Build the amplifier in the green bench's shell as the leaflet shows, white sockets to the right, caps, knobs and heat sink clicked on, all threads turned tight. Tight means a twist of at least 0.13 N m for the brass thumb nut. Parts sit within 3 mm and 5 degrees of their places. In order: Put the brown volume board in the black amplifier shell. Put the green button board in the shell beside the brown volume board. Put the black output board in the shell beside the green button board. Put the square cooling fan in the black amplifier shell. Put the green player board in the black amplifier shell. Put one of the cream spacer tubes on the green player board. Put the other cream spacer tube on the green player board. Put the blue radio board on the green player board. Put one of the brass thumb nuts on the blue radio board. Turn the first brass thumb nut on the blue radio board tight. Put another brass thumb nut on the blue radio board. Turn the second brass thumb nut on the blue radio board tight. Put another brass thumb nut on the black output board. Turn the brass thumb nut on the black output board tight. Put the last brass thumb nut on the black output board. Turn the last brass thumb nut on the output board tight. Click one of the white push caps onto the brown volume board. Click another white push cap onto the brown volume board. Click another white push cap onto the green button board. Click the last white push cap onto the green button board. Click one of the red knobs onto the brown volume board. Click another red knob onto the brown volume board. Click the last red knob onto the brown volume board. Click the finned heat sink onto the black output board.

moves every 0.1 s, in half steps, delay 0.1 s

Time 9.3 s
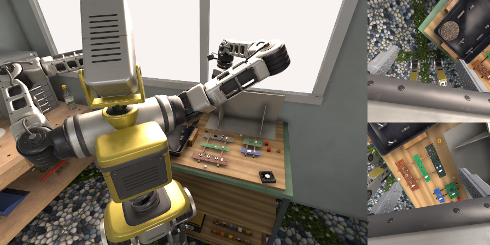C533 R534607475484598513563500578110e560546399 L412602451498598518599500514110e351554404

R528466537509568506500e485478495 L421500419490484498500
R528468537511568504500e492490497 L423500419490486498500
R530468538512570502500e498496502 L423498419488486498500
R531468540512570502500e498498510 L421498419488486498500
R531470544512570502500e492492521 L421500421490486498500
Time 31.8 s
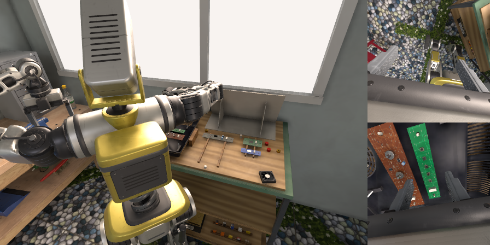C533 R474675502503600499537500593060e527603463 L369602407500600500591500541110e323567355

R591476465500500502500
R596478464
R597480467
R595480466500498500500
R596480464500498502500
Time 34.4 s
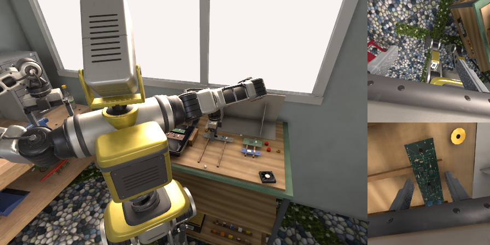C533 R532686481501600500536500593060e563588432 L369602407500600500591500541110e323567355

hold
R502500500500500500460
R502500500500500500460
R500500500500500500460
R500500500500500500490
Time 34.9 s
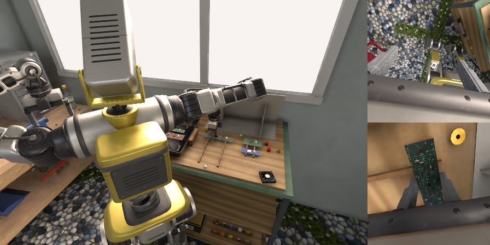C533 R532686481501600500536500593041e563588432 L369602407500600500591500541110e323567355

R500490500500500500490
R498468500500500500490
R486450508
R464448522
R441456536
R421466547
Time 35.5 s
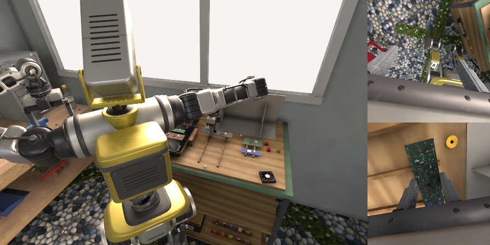C533 R529677483501600500536500593041e563587431 L369602407500600500591500541110e323567355

R411472553500502500500
R407476557e452524567
R407478557
R407478557
R407480555
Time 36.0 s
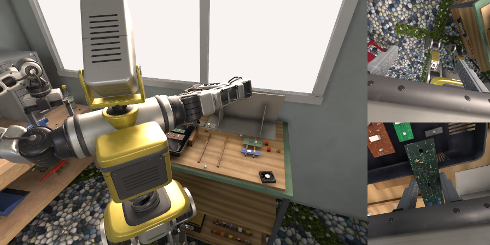C533 R505669498500600500537500593041e552593447 L369602407500600500591500541110e323567355

R407478557
R407480557
R405488556
R414506550
R436540537
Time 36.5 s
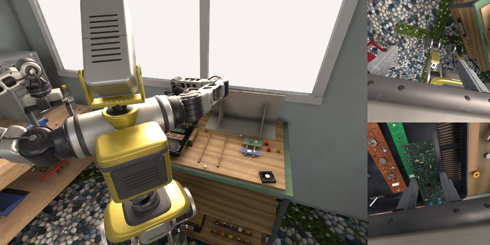C533 R480665513501600499537500593041e530598463 L369602407500600500591500541110e323567355

R461566524
R484566509502502502500
R498548502
R502524500
hold
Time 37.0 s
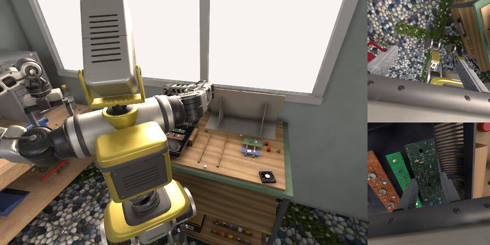C533 R470678518500600500538500593041e517605467 L369602407500600500591500541110e323567355

hold
R500504498500498498500
R500508498500496500500
R498512498
R500514498
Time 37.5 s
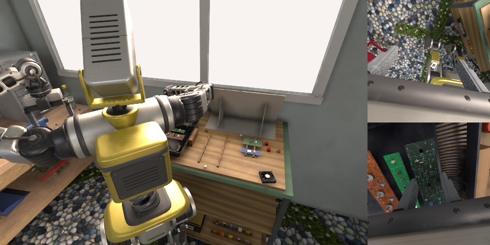C533 R470679518500600500536500593041e517605467 L369602407500600500591500541110e323567355

R500518500
R500518500
R500516500
R500514500
R500510500
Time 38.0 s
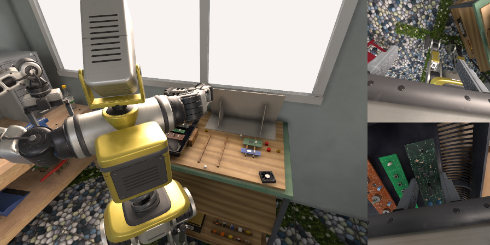C533 R470684518500600500536500593041e516607466 L369602407500600500591500541110e323567355

hold
hold
R500500500500500500500
R500500500500500500510
R500500500500500500508
hold
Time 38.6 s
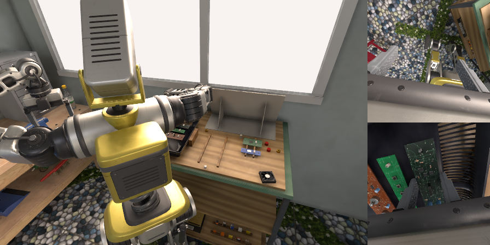C533 R470685518500600500536500593051e515608466 L369602407500600500591500541110e323567355

hold
R500496500
R500476500
R502452498
R507436493500502500500
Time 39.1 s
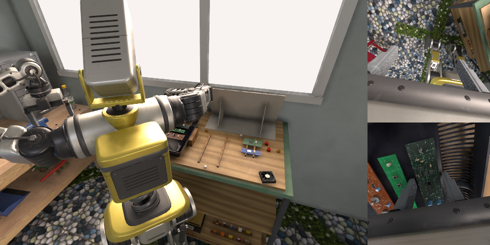C533 R470683518500600500536500593049e516607466 L369602407500600500591500541110e323567355

R517434483500506500529
R537450462500512500500
R559470441498518500500
R571488429498522500500
R576500424498524500500
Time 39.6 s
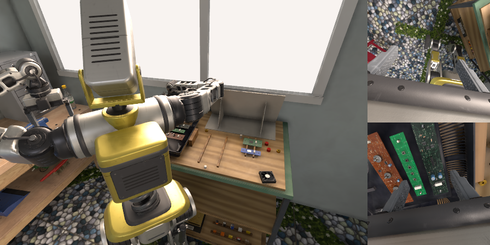C533 R478669510500600500543500590078e530600463 L369602407500600500591500541110e323567355

R577506420498524500500
R579508421498524500500
R579508421500524500500
R579508421500526500500
R579506421498526500500
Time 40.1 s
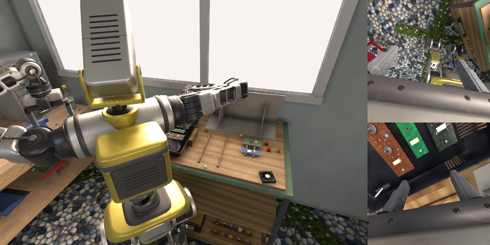C533 R499670489500600501562499578078e553594446 L369602407500600500591500541110e323567355

R577506420498524500500
R577506420498524502500
R579506423498524502500
R579506423500524500500e529452416
R577504422500524500500e521454414
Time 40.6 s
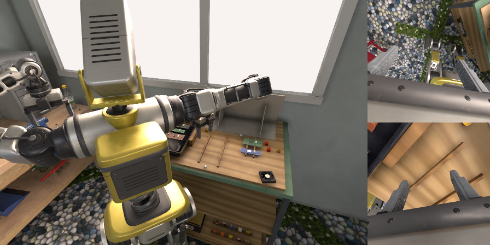C533 R520671468500600500579500561078e566582425 L369602407500600500591500541110e323567355

R577504422500524500500e513452417
R579506421498524500500e506450420
R577506420498524500500
R577504422500526500500
R579504423500524500500
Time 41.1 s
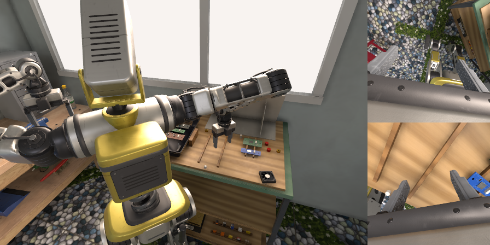C533 R541672447500600500591500542078e569568402 L369602407500600500591500541110e323567355

R579506423500524500500e487464437
R579506423500524500500e484472440
R579506423500524500500e483476446
R579504421498524498500
R577504420498524500500e486476477
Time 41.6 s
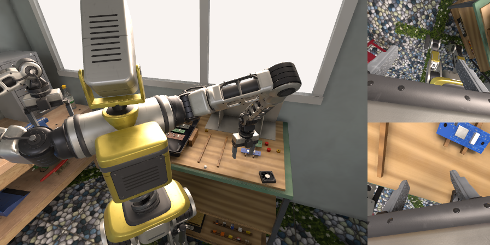C533 R562674426500600500598500520078e566559385 L369602407500600500591500541110e323567355

R576506424500524500500e490480490
R573506430500524498500e493492482
R557502443498518498500e496502479
R540502460500512500500e498502487
R520502479500506500500e499502496
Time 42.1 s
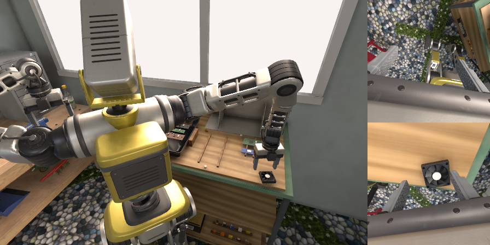C533 R581675406500600500600500499078e563556379 L369602407500600500591500541110e323567355

hold
R500500500
hold
R500502500
R500514502
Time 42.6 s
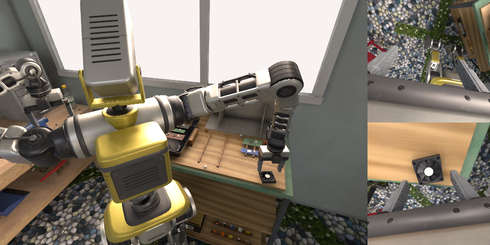C533 R584675404500600500600500496078e563556378 L369602407500600500591500541110e323567355

R502528502
R502536500500500502500
R502538500
R502534500
R500526500
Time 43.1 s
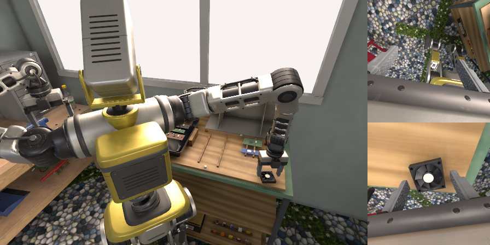C533 R584683404499600500600501496078e566562381 L369602407500600500591500541110e323567355

R500514500
hold
hold
R500500502500500500460
R500500502500500500460
R500500500500500500460
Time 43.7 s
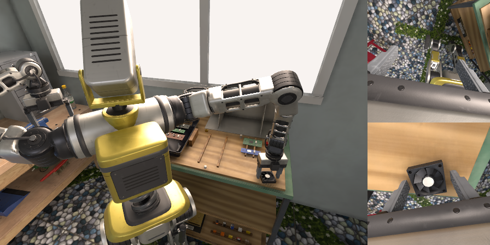C533 R584686404499600500600501496066e567565383 L369602407500600500591500541110e323567355

R500500500500500500490
R500496500500500500490
R500478500500500498490
R495458503
R476452518500502500500
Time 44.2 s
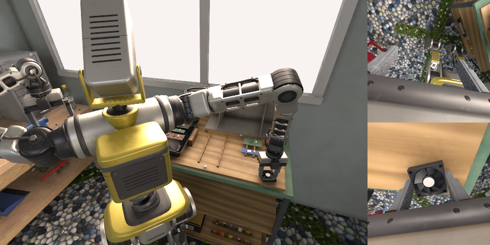C533 R584683404500600500600500496059e566563383 L369602407500600500591500541110e323567355

R455456539500504502500
R438470554498506500500e492456570
R426482562500506500500e491462596
R419488567500506500500e484468613
R415492566500506502500e484482591
